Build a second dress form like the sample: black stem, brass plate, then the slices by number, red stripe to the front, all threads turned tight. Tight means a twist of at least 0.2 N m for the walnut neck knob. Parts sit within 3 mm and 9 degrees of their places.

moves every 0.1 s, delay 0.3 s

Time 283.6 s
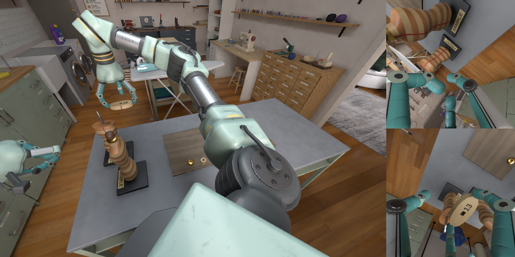C543 R426577380498600507530507405093t500447647i548527647m451527647e496538362 L397590316511577563487564424009t500500647i517491608m484490608e388580218 E441542

R471496486m517497499
R481497490i483497499
R491497494m518497499
Ri482497499
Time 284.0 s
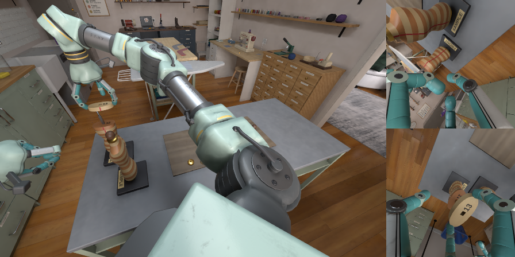C543 R410575374498600507530507405093t500447647i548527646m452527646e479535353 L397590316511577563487564424009t500500647i517491608m484490608e389580218 E441542

Rm519496499
Ri481496499
Rm520496498
Ri480496498
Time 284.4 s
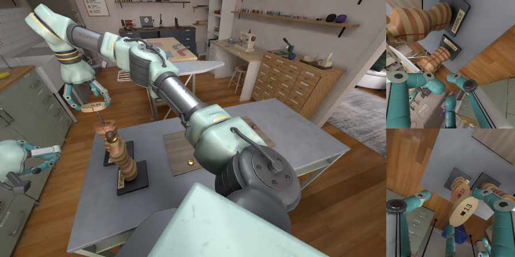C543 R406574372497600507530507405093t500447647i548527647m452527647e474534349 L397590316511577563487564424009t500500647i517491608m484490608e388580218 E441542

Rm520496498
Ri479496498m521496498
hold
Ri478496498m522496498
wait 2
Ri477496498m523496498
hold
R502499497i476496497
Rm524496497
Ri475496497
Rm525496497
hold
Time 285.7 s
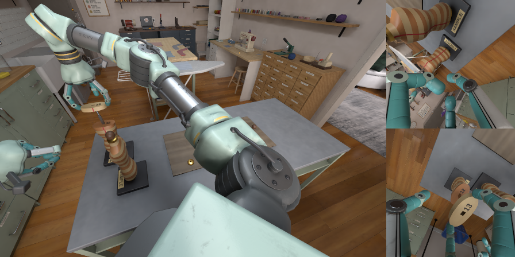C543 R406574372497600507530508405093t500447647i548527646m452527647e474534349 L397590316511577563487564424009t500500647i517491608m484490608e389580218 E441542

Ri474496497
Rm526496497
R502501499
R501504499499501499500i473495497m527495497
R501508500
R500510499498501499500i472495496m527495496
R501513499m528495496
R501516498
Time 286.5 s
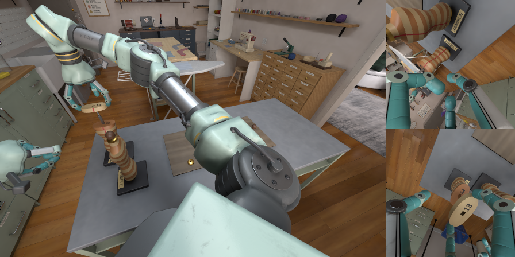C543 R406576372498600506530507405092t500447647i548527646m452527647e473535349 L397590316511577563487564424009t500500647i517491608m484490608e388580218 E441542

R502519498i471495496
R502521498m529495496
R502523499
R501523498i470495496
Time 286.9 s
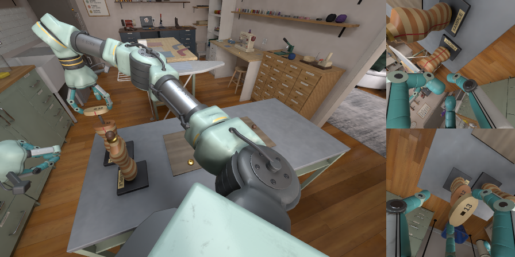C543 R406580373499600505529505404092t500447647i548527646m452527646e473537350 L397590316511577563487564424009t500500647i517491608m484490608e389580218 E441542

R501522498m530495496
R501519498i469495495m530495495
R502514498
R501508498m531495495
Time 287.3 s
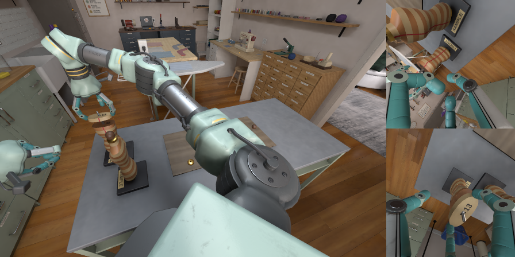C543 R406589373499600505529505404092t500447647i548527646m452527647e475544352 L397590316511577563487564424009t500500647i517491608m484490608e388580218 E441542

Ri468495495
hold
Rm532495495
Ri467495495
